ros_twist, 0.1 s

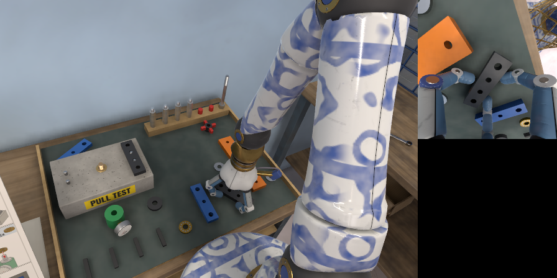R 343 -88 792, -1 0 -100, -51 86 0, 48, tips 0 -32 133, 28 16 133, -28 16 133. Base. Camera 42 229 1453, 56 -40 -73, -47 -88 11

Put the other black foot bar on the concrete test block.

twist: {linear: {x: 0.000, y: 0.000, z: 0.000}, angular: {x: 0.00, y: 0.00, z: 0.00}}
gripper: {position: 0.036}
thumb: {thumb_x: 0.000, thumb_y: 0.060, thumb_z: 0.000}
index: {index_x: -0.050, index_y: -0.030, index_z: 0.000}
middle: {middle_x: 0.050, middle_y: -0.030, middle_z: 0.000}
cmd_vel: {linear: {x: 0.000, y: 0.000}, angular: {z: 0.00}}
